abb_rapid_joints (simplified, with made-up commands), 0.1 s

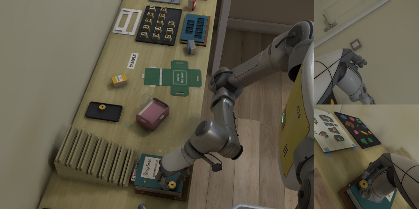R joints 29 23 -75 129 0 -94 64, 408 31 56, 0 -1 -100, 91 41 0, 21, tips 16 32 134, 26 71 135, 6 68 135, -12 47 60. L joints 2 94 -48 139 -59 -66 -138, 486 331 371, 79 -60 12, -61 -79 -2, 104, tips 9 10 133, 25 -112 135, 6 -113 135, -11 -113 131. Torso joints 773. Base. Camera 360 665 1176, 10 -64 -76, -98 -17 1
T_ROB_R: MoveAbsJ [28.8,23.0,-75.3,128.9,-0.2,-93.8,64.1], v10, fine, tool0;
T_ROB_R: g_MoveTo 20.8;
T_ROB_R: Set_thumb [15.5,32.0,134.1];
T_ROB_R: Set_index [26.4,70.5,135.5];
T_ROB_R: Set_middle [6.3,67.5,135.1];
T_ROB_R: Set_ring [-11.6,47.0,60.0];
T_ROB_L: MoveAbsJ [2.3,93.9,-47.5,138.7,-58.7,-66.4,-138.3], v10, fine, tool0;
T_ROB_L: g_MoveTo 103.7;
T_ROB_L: Set_thumb [8.8,9.9,133.1];
T_ROB_L: Set_index [24.9,-112.5,134.8];
T_ROB_L: Set_middle [6.5,-112.5,135.3];
T_ROB_L: Set_ring [-11.4,-113.2,131.3];
Set_torso [773.1];
Set_base [0.0,0.0,0.0];

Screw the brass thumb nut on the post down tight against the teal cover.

T_ROB_R: MoveAbsJ [35.8,32.4,-76.2,131.4,15.4,-74.6,46.9], v400, fine, tool0;
T_ROB_R: g_MoveTo 29.0;
T_ROB_R: Set_thumb [14.5,28.3,133.4];
T_ROB_R: Set_index [25.4,73.5,135.5];
T_ROB_R: Set_middle [6.3,73.2,134.6];
T_ROB_R: Set_ring [-11.6,46.1,65.0];
T_ROB_L: MoveAbsJ [2.3,93.9,-47.5,138.6,-58.9,-66.4,-138.1], v10, fine, tool0;
Set_base [-0.2,0.0,0.0];
